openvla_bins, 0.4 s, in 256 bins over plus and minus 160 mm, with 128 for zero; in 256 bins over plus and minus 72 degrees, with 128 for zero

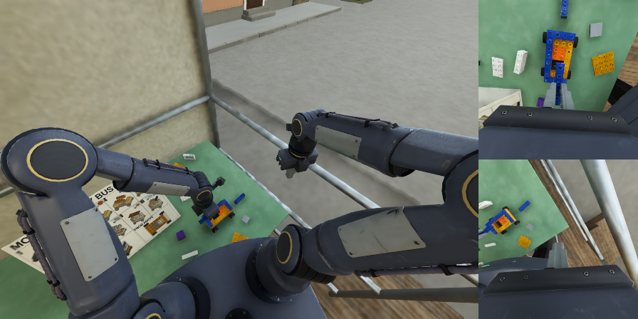R 177 52 596, 0 62 78, 97 -19 15, 0. L -124 219 687, -1 62 78, 69 57 -45, 9. Base. Camera 804, 0 -62 -79

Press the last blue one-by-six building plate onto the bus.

128 128 128 128 128 128 0 158 139 156 128 131 131 0 128 128 128
